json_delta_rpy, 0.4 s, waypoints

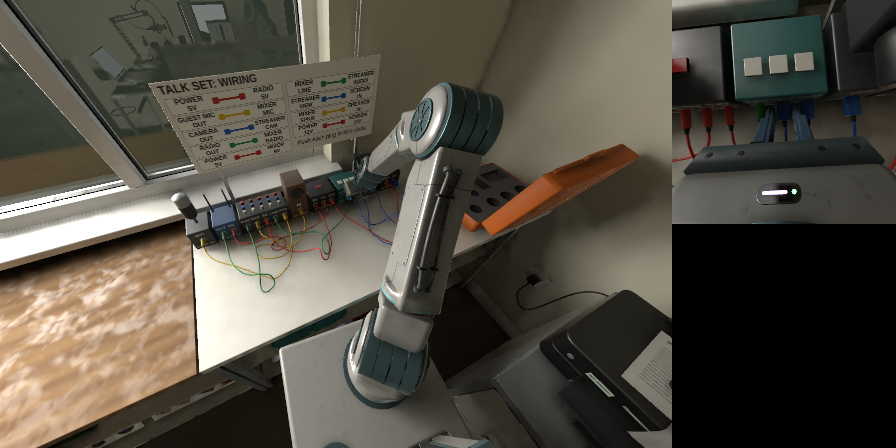R 607 -146 50, 50 5 -87, 11 -99 0, 24. Base. Camera -2 125 639, 62 -21 -75, -32 -95 0

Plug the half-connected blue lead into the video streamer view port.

{"arm": {"position": {"x": -12.6, "y": 25.3, "z": 30.0}, "rotation": {"roll": 0.2, "pitch": -0.2, "yaw": -0.2}}, "base": {"forward": 0.1, "left": 0.0, "turn_left": 0.0}}
